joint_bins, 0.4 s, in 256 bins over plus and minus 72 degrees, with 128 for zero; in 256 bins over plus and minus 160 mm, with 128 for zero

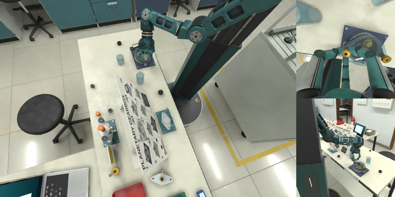R joints 104 23 66 37 -107 67, 49 -398 87, 1 0 -100, -97 -26 -1, 20, tips 0 -18 151, 16 9 152, -17 10 152. Torso joints 842. Base. Camera 595 -276 787, -37 -4 -93, -26 96 6

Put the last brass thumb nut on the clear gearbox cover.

128 128 127 128 130 129 9 128 128 128 128 128 128 128 129 128 128 128 128 128
